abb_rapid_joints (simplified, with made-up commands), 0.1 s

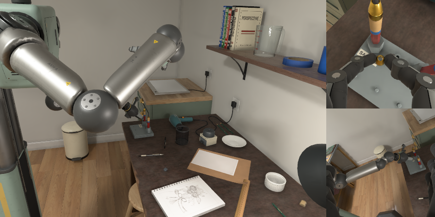R joints 52 45 -30 106 -68 35 170, 496 -56 1354, -12 96 -25, 92 1 -38, 126, tips 0 -75 145, 23 74 147, 0 74 147, -23 74 147. L joints -4 -8 20 90 17 -37 85, 533 433 857, 59 40 -71, 56 -83 0, 9, tips 0 14 145, 23 -86 141, 0 -13 147, -23 -87 141. Torso joints 927. Base. Camera 313 -984 1520, 24 89 -38, 97 -25 3
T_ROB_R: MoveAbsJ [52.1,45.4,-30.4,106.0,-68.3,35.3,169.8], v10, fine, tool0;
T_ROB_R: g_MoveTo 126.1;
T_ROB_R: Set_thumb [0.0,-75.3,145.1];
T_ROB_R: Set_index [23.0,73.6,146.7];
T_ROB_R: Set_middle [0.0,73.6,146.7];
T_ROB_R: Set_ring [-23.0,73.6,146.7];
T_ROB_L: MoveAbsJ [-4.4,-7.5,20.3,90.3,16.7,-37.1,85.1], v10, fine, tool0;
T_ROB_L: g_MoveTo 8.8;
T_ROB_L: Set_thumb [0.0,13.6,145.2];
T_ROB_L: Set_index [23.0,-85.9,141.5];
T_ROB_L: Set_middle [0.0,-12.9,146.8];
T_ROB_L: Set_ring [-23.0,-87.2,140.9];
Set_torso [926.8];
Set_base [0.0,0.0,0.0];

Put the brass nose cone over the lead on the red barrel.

T_ROB_L: MoveAbsJ [-4.3,-8.5,16.8,97.4,23.3,-43.2,80.5], v300, fine, tool0;
T_ROB_L: g_MoveTo 0.0;
T_ROB_L: Set_thumb [0.0,7.4,143.1];
T_ROB_L: Set_index [23.0,-83.9,142.5];
T_ROB_L: Set_middle [0.0,-2.9,142.8];
T_ROB_L: Set_ring [-23.0,-87.1,141.0];
